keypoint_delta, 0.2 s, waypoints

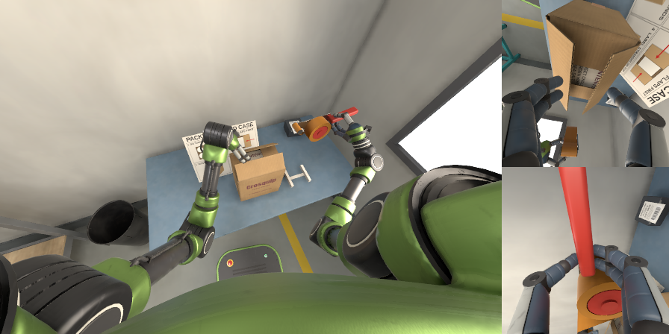R 380 535 572, -38 14 91, 16 98 -8, 16, tips 0 -16 144, 12 17 146, -12 18 146. L -37 597 432, 41 91 10, -41 8 91, 65, tips 0 42 146, 12 -40 146, -12 -41 147. Base. Camera 958, 0 86 51, 100 0 0

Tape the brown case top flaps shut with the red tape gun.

R504562504498515497493486499t500521490i500481492m500480491 L500500500498500504502500496t500500500i500500500m500500500 B500500500
